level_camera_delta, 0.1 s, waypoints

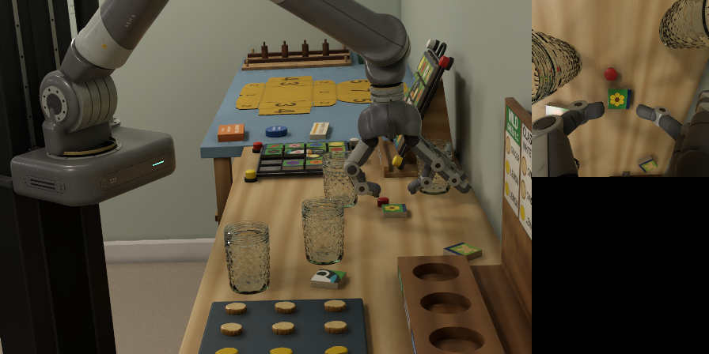R 208 521 1548, 6 100 0, 100 -5 -6, 48, tips 0 -36 158, 30 124 157, 0 35 160, -30 123 159. Base. Camera 563, -2 30 96, 100 6 0

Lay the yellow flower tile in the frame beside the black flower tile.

R500508499500500500501t500501500i500499501m500501501r500502498 B500500499
